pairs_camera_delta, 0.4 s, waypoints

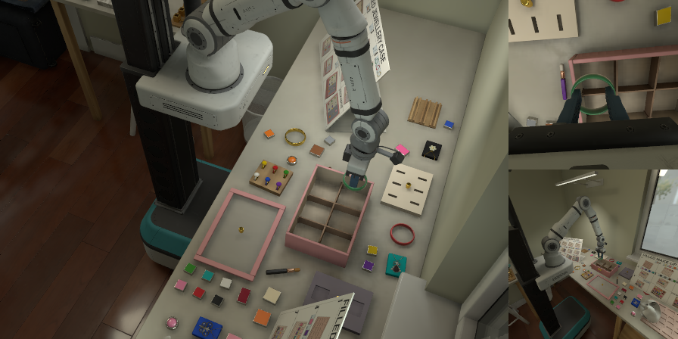R 275 25 1445, 0 59 80, -39 74 -55, 36. Base. Camera 1279, 0 -60 -80

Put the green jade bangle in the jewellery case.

position x=-2 y=+39 z=+31 rotation rx=-0.3 ry=-0.2 rz=+0.1 grip=+3
